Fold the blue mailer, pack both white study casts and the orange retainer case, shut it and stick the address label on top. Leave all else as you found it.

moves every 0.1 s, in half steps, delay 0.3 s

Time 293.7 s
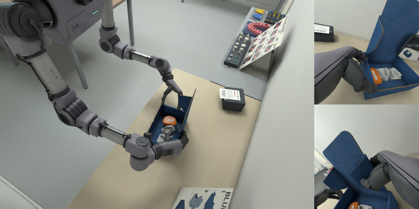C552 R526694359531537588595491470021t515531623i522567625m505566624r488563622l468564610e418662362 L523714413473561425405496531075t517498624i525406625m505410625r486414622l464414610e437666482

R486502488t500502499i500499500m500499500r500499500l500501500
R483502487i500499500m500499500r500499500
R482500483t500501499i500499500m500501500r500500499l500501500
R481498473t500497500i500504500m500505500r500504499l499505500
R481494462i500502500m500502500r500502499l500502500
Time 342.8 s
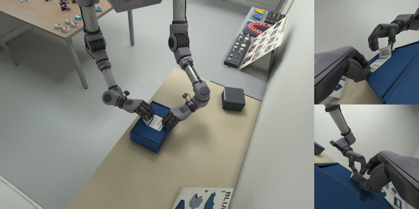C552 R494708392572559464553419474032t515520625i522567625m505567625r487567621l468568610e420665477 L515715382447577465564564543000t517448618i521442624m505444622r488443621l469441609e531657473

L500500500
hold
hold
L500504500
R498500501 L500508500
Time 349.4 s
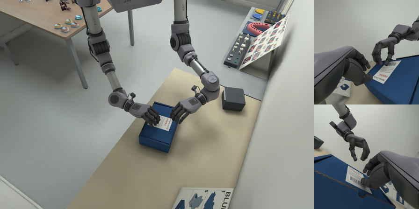C552 R501711385565568466559426468015t515533624i522563625m505563626r488563621l468564610e425666473 L525703385447577465564564543016t515469624i522438625m505437625r488437621l468436609e533659479

R497504503 L505492522
R497492503 L517478553
R506484504 L526470582t500502500i500498500m500498500r500498500l500498500
R522484503t497484502 L527468590
R539492498t499490501 L523474583t500503500i500497500m500497500r500496500l499497500
R549504495t501496501 L520478575t500503500i500497500m500497500l499497500
R541512495t502501500 L517484566t500503500i500497500r500497500
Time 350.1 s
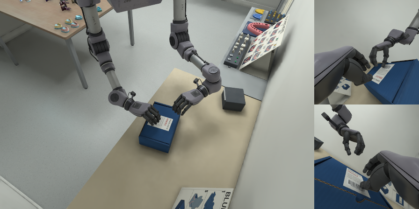C552 R502708385565568466560427467027t512520625i522563625m505563626r488563621l468564610e425666474 L529698396447577465564563543018t515470624i522437625m505436625r488437621l468435609e533663488

R518518498t503503500 L515488558t500504500i500496500m500497500r500497500l499497500
R504520501t503503500 L513490559
R503520501t503502500 L513488559t500504500i500496500m500496500r500496500l499496500
R505518503t503500500 L510490545t500503500
R503520503 L505494523m500497500
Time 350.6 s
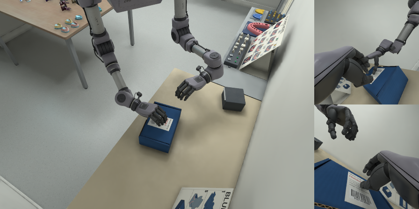C552 R510709384565568466560427468023t513525625i522563625m505563626r488563621l468564610e431666472 L533693414447577465564563543027t515474624i522432625m505432625r487432622l467431609e537666507

R501516502 Li500499500r500499500
L500500500
R503502501t500490502
R503490501t500489503
R510482499t500489503
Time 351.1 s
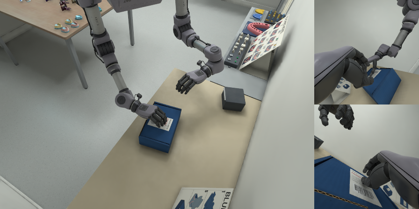C552 R510711384565568466560427468012t516536623i522563625m505563626r488563621l468564610e432666471 L534691421447577465564564543034t515478624i523429625m505428625r487428622l467428609e540665517

R520480496t500491502
R530486490
R536496486t499503499
R528508489t499506499
R513514496t499506499
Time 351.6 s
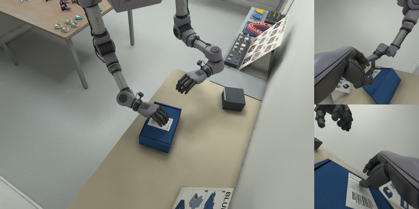C552 R513708384565568466560427467023t516525626i522563625m505563626r488563621l468564610e433666472 L535691422447577465564564543034t515478624i523428625m505428625r487428622l467428609e540666517

R502514499t500504499
R498514501
R500514500
R502514499
R503512501t499496501
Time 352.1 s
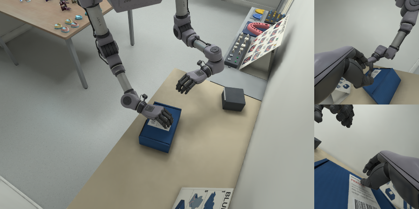C552 R517710382565568466560427467016t515532624i522563625m505563626r488563621l468564610e437666469 L534691422447577465564564543034t515478624i523428625m505428625r487428622l467428609e540665517

R501510502t499493502
Rt499491502
Rt499489503
Rt499487503
Rt499486503
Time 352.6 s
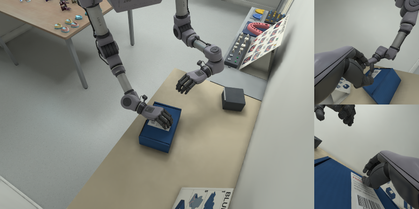C552 R517712382565568466560427468009t516538622i522563625m505563626r488563621l468564610e438666468 L534691421447577465564564543034t515478624i523428625m505428625r487428622l467428609e540665517

Rt499485503
Rt498483504
R501500502t498482504
R492466501500500500500t498481504
R479430500t498480503i500502501m500502500r500502500l500502500
R454426502498496494500t499488500i500502500r500503500
R437442501497492490500t501506499i500501500m500501500r500501500l500500499
R427466501496492489500t501508498i500503500m500503500r500503500l499503500
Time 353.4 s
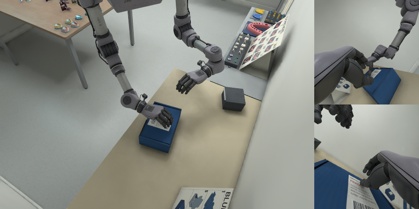C552 R517707382565568466560427467024t514523626i522563625m505563626r488563621l468564610e437666469 L535691421447577465564564543034t515478624i523428625m505428625r487428622l467428609e540666517

R429476500494492487500t501509499i500501500m500501500r500501500l500502500
R432484499494490487500t500501499i500505500m500505500r500505500l499505500
R434486498494490487500t500501500i500501500m500501500r500501500l500501500
R434486498494492487500t500497500i500504500m500504500r500504500l499504500
R435486500494492489500t500500499i500501500m500501500r500501500l500501500
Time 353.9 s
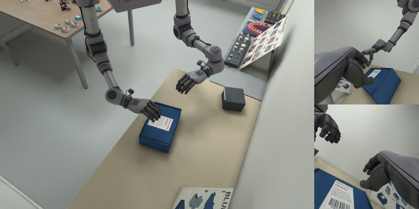C552 R501695382572561468555421474025t515526625i522566625m505566626r488566621l468567610e422666471 L535691422447577465564564543034t515478624i523428625m505428625r487428622l467428609e540666517

R437486499494492489500t500496500i500504500m500504500r500504500l499504500
R442486498494492489500t500500499i500501500m500500499r500501500l500499500
R464492499t500496500i500503500m500503500r500503500l499503500
R484496501499498496500t500495500i500505500m500505500r500505500l499505500
R496500501
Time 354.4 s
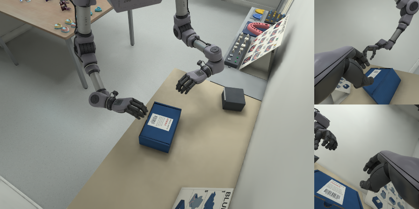C552 R484691382580552471549414482032t515524624i523570625m505570626r487571621l467571609e407664468 L534691421447577465564564543034t515478624i523428625m505428625r487428622l467428609e540665517

hold
hold
hold
hold
hold
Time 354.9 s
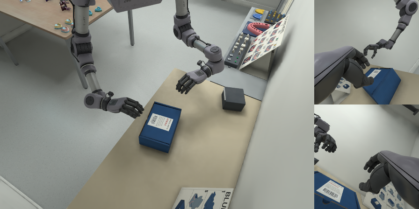C552 R480690382582549472547413483042t515519624i523576625m505575625r487576622l466576609e404663467 L535691422447577465564564543034t515478624i523428625m505428625r487428622l467428609e540665517

hold
hold
hold
hold
hold
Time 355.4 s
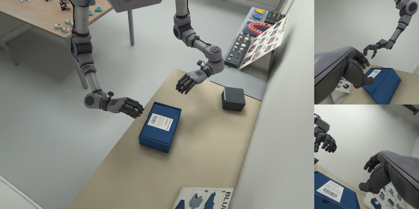C552 R481690382582549472547413483042t515518624i523576625m505575625r487576622l466576609e404663467 L535691421447577465564564543034t515478624i523428625m505428625r487428622l467428609e540665517

hold
hold
hold
hold
hold
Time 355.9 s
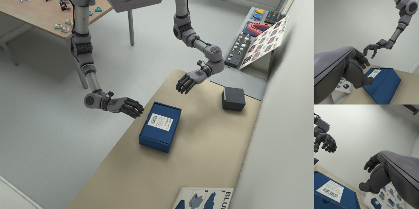C552 R481690382582549472547413483042t515518624i523576625m505575625r487576622l466576609e404663467 L535691421447577465564564543034t515478624i523428625m505428625r487428622l467428609e540665517

done
